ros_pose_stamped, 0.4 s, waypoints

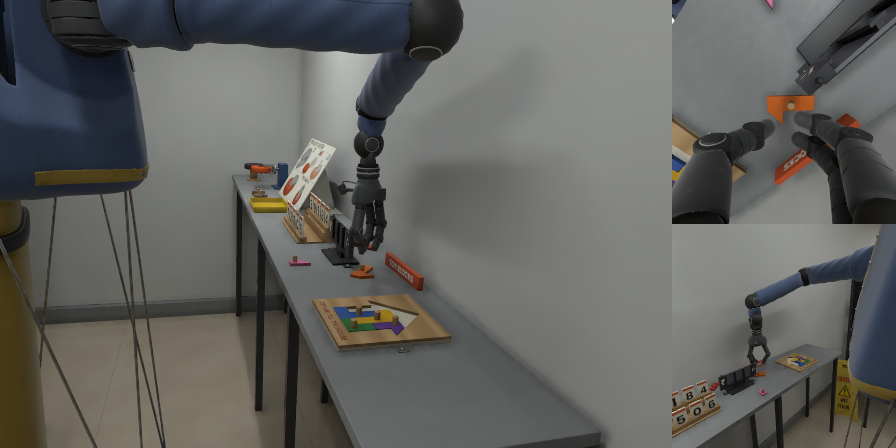R 709 -172 940, 3 -4 -100, 87 49 0, 22, tips 0 -23 177, 15 22 178, -15 21 178. Base. Camera -12 -1251 1321, 49 84 -25, 87 -49 5
pose: {position: {x: 0.7091, y: -0.1720, z: 0.9397}, orientation: {x: 0.503, y: 0.864, z: -0.011, w: 0.023}}
gripper: {position: 0.0221}
thumb: {thumb_x: 0.0000, thumb_y: -0.0231, thumb_z: 0.1768}
index: {index_x: 0.0152, index_y: 0.0217, index_z: 0.1779}
middle: {middle_x: -0.0152, middle_y: 0.0213, middle_z: 0.1783}
base: {forward: 0.0000, left: 0.0000, turn_left: 0.000}

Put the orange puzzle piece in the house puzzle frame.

pose: {position: {x: 0.7161, y: -0.1609, z: 0.9390}, orientation: {x: 0.505, y: 0.863, z: -0.010, w: 0.025}}
gripper: {position: 0.0223}
thumb: {thumb_x: 0.0000, thumb_y: -0.0237, thumb_z: 0.1764}
index: {index_x: 0.0152, index_y: 0.0218, index_z: 0.1778}
middle: {middle_x: -0.0152, middle_y: 0.0214, middle_z: 0.1783}
base: {forward: 0.0001, left: 0.0000, turn_left: 0.000}
